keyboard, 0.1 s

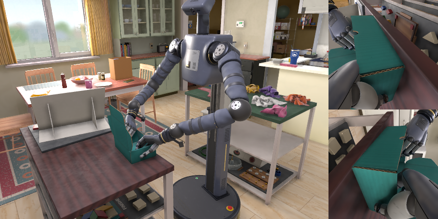R -249 611 1205, -61 67 -43, 56 -2 -83, 17, tips 16 36 125, 21 70 126, 3 66 128, -14 59 123, -27 55 109. L -127 623 1034, -63 62 -46, 58 -1 -81, 3, tips 8 -38 124, 24 -56 125, 4 -57 125, -13 -57 121, -29 -57 109. Base. Camera 1468, -1 34 94, 100 2 0

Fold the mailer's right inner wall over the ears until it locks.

R> w1 e1 j1 x16 thumb 2 12 -8 index 0 -6 -3 middle 0 -3 -2 L> x3
